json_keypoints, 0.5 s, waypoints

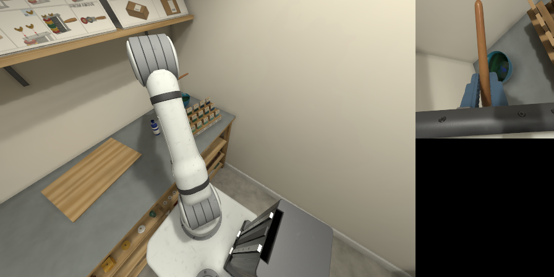R 602 -462 1154, 24 -74 -62, -71 31 -64, 14. Base. Camera -32 87 1574, 37 -53 -76, -82 -57 0
{"arm": {"points": [573.3, -372.8, 1229.0, 614.4, -467.3, 1165.2, 590.2, -456.9, 1143.4]}, "base": [0.0, 0.0, 0.000]}

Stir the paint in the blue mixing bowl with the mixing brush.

{"arm": {"points": [632.7, -448.2, 1207.4, 677.6, -557.9, 1185.8, 658.8, -562.5, 1179.7]}, "base": [0.0, -0.1, 0.000]}
